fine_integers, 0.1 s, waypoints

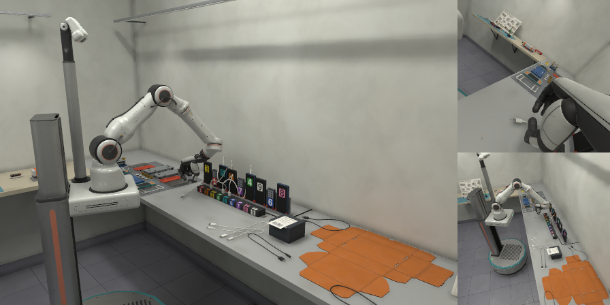R 495 274 877, -16 9 -98, -50 85 16, 4, tips 24 48 155, 25 85 157, 9 61 105, -14 57 94, -30 56 84. Base. Camera 18 -1691 1538, 34 91 -24, 94 -35 -1
49481,27358,87658,7984,-28982,-1968,375,2427,4818,15474,2536,8509,15663,874,6135,10525,-1411,5702,9394,-3005,5572,8440,0,0,0

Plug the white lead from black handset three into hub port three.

49847,28932,86447,8667,-29495,1365,356,2467,4771,15434,2474,8548,15630,873,6213,10505,-1419,5705,9407,-3044,5569,8434,-39,-25,0
